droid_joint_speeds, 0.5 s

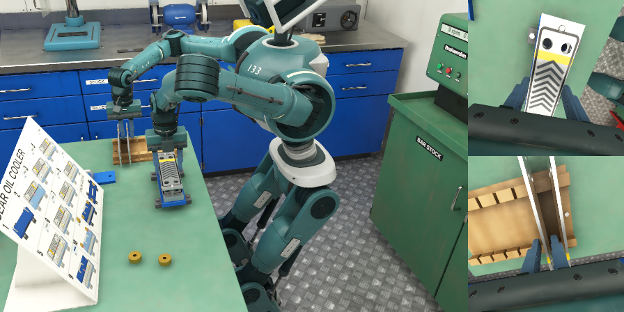R joints 85 48 -94 98 -94 83 -39, 478 -229 43, 0 0 -100, 100 -1 0, 18. L joints 118 17 -125 114 -73 57 -7, 370 54 73, 0 0 -100, -100 1 0, 55. Torso joints 380. Base. Camera 457 1102 750, -22 -82 -52, -97 25 2

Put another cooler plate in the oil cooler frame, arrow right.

[0.00, 0.00, 0.00, -0.01, 0.00, 0.00, 0.00, 0.83, -0.09, -0.04, -0.06, -0.02, -0.11, -0.07, 0.05, 0.55, 0.000, 0.000, 0.000, 0.000]
